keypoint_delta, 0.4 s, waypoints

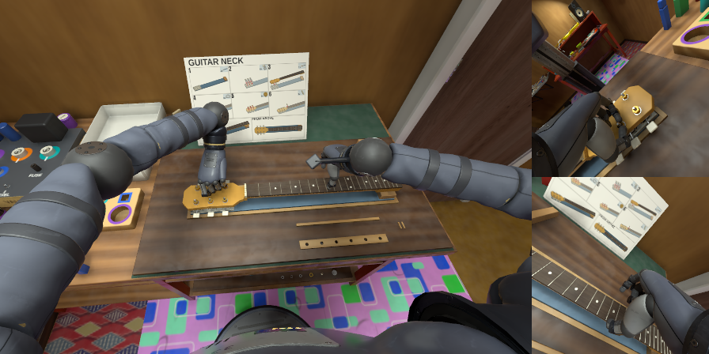R 173 523 387, -1 100 0, -8 0 100, 38, tips 15 10 124, 15 83 126, 6 44 74, -10 40 66, -21 39 59. L -164 587 380, 0 100 -3, 13 3 99, 2, tips 21 -34 107, 19 -58 109, 7 -45 63, -10 -43 56, -22 -42 51. Base. Head -9 54. Camera 1493, 0 81 59, 100 0 0

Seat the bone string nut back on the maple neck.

R500500499498500506499500497t500500500i500501500m500500500r500500499l500500500 L504492500497500510503500490t499506500i498492500m500501504r500501502l500501503 B500500500
